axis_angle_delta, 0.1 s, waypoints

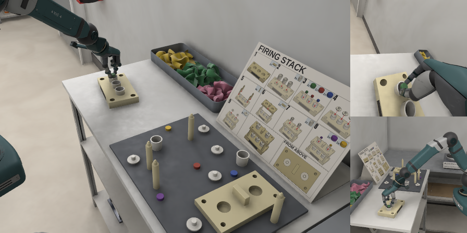R 635 98 63, 1 0 -100, 99 14 1, 8, tips 15 29 125, 16 59 126, 7 45 65. Base. Camera -92 -845 688, 62 52 -59, 65 -76 0

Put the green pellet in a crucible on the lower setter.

position: 0.0 0.0 0.0; rotation: 0.81 0.07 0.58 0.1; gripper: 0.0; thumb: 0.0 0.2 0.0; index: 0.0 -0.2 0.0; middle: 0.0 0.0 0.0
base: -0.1 0.0 0.0
